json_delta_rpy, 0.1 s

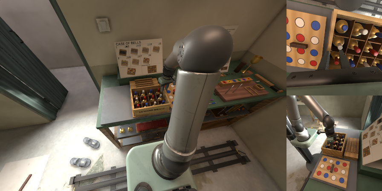R 466 -112 166, -1 0 -100, -27 96 0, 26. Camera 8 136 702, 62 -12 -78, -18 -98 0

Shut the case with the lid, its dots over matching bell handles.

{"arm": {"position": {"x": 3.3, "y": -11.7, "z": 0.0}, "rotation": {"roll": 0.0, "pitch": 0.1, "yaw": 4.0}, "grip": 0.40}}
